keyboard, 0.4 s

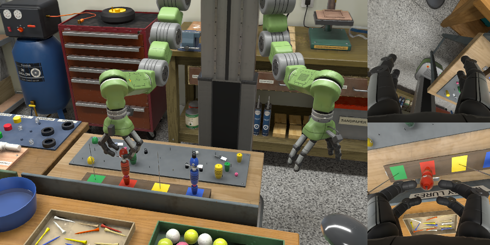R -220 716 1042, 0 100 0, 94 0 -35, 38, tips 19 -29 131, 18 25 131, -18 23 130, -18 -23 130. L 392 709 985, 1 100 0, -95 1 -31, 126, tips 18 74 147, 18 -74 147, -18 -74 147, -18 74 147. Base. Camera 871, -1 50 87, 100 2 0

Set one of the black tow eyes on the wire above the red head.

R> d44 r26 w33 q17 x1 middle 0 1 0
